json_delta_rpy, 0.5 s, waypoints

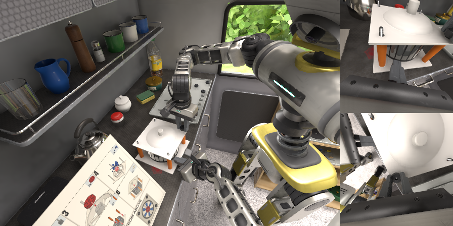R 330 -181 970, 0 0 -100, 71 -70 0, 23. L 379 -90 880, 48 -72 -50, -83 -55 -1, 0. Base. Camera 441 306 1491, -10 -74 -66, -98 20 -8

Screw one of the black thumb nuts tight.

{"right": {"position": {"x": -0.5, "y": -0.7, "z": 0.7}, "rotation": {"roll": 0.0, "pitch": 0.0, "yaw": -64.5}, "grip": 0.00}, "left": {"position": {"x": -1.8, "y": 2.2, "z": -12.0}, "rotation": {"roll": 1.5, "pitch": 1.6, "yaw": 0.4}}}
